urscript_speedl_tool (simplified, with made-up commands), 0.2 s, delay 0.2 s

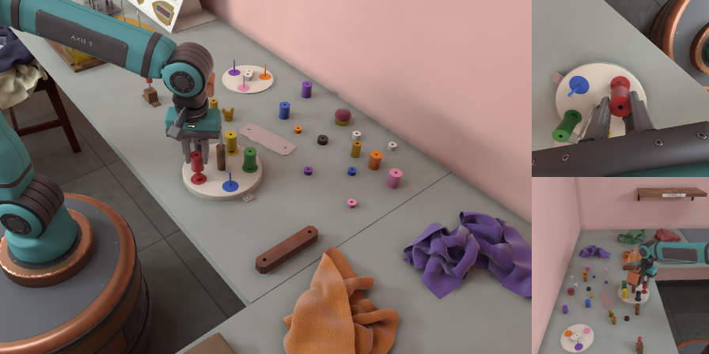R -135 732 832, 0 100 0, -100 0 4, 27. Base. Camera 817, 2 69 73, 100 -3 0

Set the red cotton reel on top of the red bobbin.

speedl(in_tool([0.003, -0.002, 0.018, 0.00, 0.00, 0.00]), a=5)
rq_move(214)
set_base([0.000, 0.000, 0.00])
